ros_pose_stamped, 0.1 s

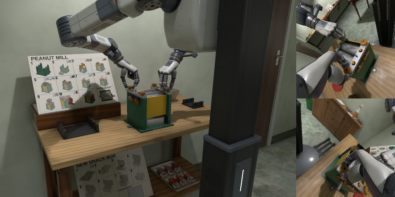R 353 -81 979, 0 0 -100, -15 99 0, 20, tips 14 29 124, 24 64 125, 6 64 125, -10 41 57, -21 41 52. L 484 68 979, 1 0 -100, 51 86 0, 20, tips 16 -30 124, 24 -65 126, 6 -65 125, -10 -42 57, -22 -41 51. Base. Camera -586 644 1261, 81 -52 -28, -54 -84 1
right_pose: {position: {x: 0.3528, y: -0.0814, z: 0.9785}, orientation: {x: -0.077, y: 0.997, z: -0.002, w: 0.001}}
right_gripper: {position: 0.0200}
right_thumb: {thumb_x: 0.0138, thumb_y: 0.0289, thumb_z: 0.1241}
right_index: {index_x: 0.0238, index_y: 0.0641, index_z: 0.1252}
right_middle: {middle_x: 0.0065, middle_y: 0.0638, middle_z: 0.1251}
right_ring: {ring_x: -0.0097, ring_y: 0.0414, ring_z: 0.0570}
right_little: {little_x: -0.0214, little_y: 0.0409, little_z: 0.0516}
left_pose: {position: {x: 0.4843, y: 0.0676, z: 0.9792}, orientation: {x: 0.263, y: 0.965, z: 0.001, w: 0.005}}
left_gripper: {position: 0.0201}
left_thumb: {thumb_x: 0.0160, thumb_y: -0.0298, thumb_z: 0.1238}
left_index: {index_x: 0.0240, index_y: -0.0648, index_z: 0.1260}
left_middle: {middle_x: 0.0064, middle_y: -0.0650, middle_z: 0.1254}
left_ring: {ring_x: -0.0102, ring_y: -0.0415, ring_z: 0.0568}
left_little: {little_x: -0.0217, little_y: -0.0412, little_z: 0.0514}
base: {forward: 0.0000, left: 0.0000, turn_left: 0.000}

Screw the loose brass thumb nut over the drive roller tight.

right_pose: {position: {x: 0.3514, y: -0.0810, z: 0.9786}, orientation: {x: 0.150, y: 0.989, z: 0.002, w: -0.002}}
right_gripper: {position: 0.0051}
right_thumb: {thumb_x: 0.0170, thumb_y: 0.0463, thumb_z: 0.1192}
right_index: {index_x: 0.0223, index_y: 0.0549, index_z: 0.1224}
right_middle: {middle_x: 0.0061, middle_y: 0.0556, middle_z: 0.1220}
right_ring: {ring_x: -0.0106, ring_y: 0.0421, ring_z: 0.0564}
right_little: {little_x: -0.0210, little_y: 0.0408, little_z: 0.0518}
left_pose: {position: {x: 0.4850, y: 0.0682, z: 0.9792}, orientation: {x: 0.470, y: 0.883, z: 0.002, w: 0.002}}
left_gripper: {position: 0.0057}
left_thumb: {thumb_x: 0.0168, thumb_y: -0.0466, thumb_z: 0.1182}
left_index: {index_x: 0.0219, index_y: -0.0527, index_z: 0.1229}
left_middle: {middle_x: 0.0062, middle_y: -0.0565, middle_z: 0.1224}
left_ring: {ring_x: -0.0106, ring_y: -0.0418, ring_z: 0.0565}
left_little: {little_x: -0.0210, little_y: -0.0405, little_z: 0.0520}
